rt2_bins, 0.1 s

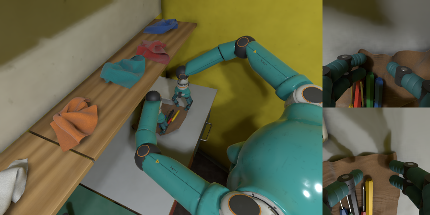R 566 -217 852, 0 1 -100, -96 -29 0, 36, tips 0 -27 146, 12 26 147, -12 26 147. L 566 -7 842, 1 -3 -100, 96 29 1, 28, tips 0 23 146, 12 -22 146, -12 -22 147. Base. Camera 84 419 1659, 51 -49 -71, -74 -66 -7

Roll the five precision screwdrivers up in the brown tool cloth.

0 128 128 128 128 128 128 182 128 128 128 128 128 128 128 128 128 128 128 128 128 128 128 199 128 128 128 128 128 128 128 128 128 128 128 128
